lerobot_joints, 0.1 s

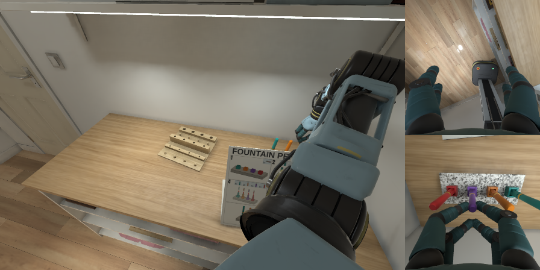R joints -7 117 -75 62 -7 55 68, 139 -753 142, 0 0 -100, 84 54 0, 7, tips 18 -11 130, 19 12 131, -19 5 130, -19 -5 130. L joints 116 42 -101 86 -71 98 -47, 509 213 341, 0 0 -100, 0 -100 0, 112, tips 19 66 131, 19 -66 131, -19 -66 131, -19 66 131. Torso joints 726. Base. Head -46 41. Camera 111 -62 634, 52 -54 -66, -72 -70 0
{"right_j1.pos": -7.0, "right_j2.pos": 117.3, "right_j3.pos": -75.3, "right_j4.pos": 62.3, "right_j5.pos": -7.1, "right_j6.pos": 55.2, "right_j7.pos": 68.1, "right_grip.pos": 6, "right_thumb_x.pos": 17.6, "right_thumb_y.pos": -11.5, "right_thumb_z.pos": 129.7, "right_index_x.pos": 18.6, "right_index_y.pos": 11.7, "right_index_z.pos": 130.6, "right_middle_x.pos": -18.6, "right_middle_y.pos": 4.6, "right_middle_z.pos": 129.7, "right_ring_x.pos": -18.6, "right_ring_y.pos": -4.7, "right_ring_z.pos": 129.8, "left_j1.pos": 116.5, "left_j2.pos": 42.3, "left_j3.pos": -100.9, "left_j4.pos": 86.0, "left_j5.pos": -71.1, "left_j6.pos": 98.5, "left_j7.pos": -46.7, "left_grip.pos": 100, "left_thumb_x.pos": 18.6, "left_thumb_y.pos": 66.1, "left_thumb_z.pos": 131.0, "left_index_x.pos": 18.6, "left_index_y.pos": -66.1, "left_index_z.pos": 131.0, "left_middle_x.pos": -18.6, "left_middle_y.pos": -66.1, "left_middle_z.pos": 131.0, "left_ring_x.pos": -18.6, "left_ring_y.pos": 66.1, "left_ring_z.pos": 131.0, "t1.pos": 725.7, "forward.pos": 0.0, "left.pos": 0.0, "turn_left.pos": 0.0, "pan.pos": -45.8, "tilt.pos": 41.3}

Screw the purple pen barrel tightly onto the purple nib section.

{"right_j1.pos": -9.4, "right_j2.pos": 117.6, "right_j3.pos": -75.4, "right_j4.pos": 62.5, "right_j5.pos": -4.5, "right_j6.pos": 54.5, "right_j7.pos": 77.8, "right_grip.pos": 0, "right_thumb_x.pos": 18.6, "right_thumb_y.pos": 13.2, "right_thumb_z.pos": 115.5, "right_index_x.pos": 18.6, "right_index_y.pos": -27.3, "right_index_z.pos": 102.6, "right_middle_x.pos": -18.6, "right_middle_y.pos": -29.4, "right_middle_z.pos": 103.1, "right_ring_x.pos": -18.6, "right_ring_y.pos": 29.3, "right_ring_z.pos": 103.1, "left_j1.pos": 116.5, "left_j2.pos": 42.2, "left_j3.pos": -100.9, "left_j4.pos": 85.9, "left_j5.pos": -71.1, "left_j6.pos": 98.5, "left_j7.pos": -46.7, "left_grip.pos": 100, "left_thumb_x.pos": 18.6, "left_thumb_y.pos": 66.1, "left_thumb_z.pos": 131.0, "left_index_x.pos": 18.6, "left_index_y.pos": -66.1, "left_index_z.pos": 131.0, "left_middle_x.pos": -18.6, "left_middle_y.pos": -66.1, "left_middle_z.pos": 131.0, "left_ring_x.pos": -18.6, "left_ring_y.pos": 66.1, "left_ring_z.pos": 131.0, "t1.pos": 725.6, "forward.pos": 0.1, "left.pos": 0.0, "turn_left.pos": 0.0, "pan.pos": -45.7, "tilt.pos": 41.3}
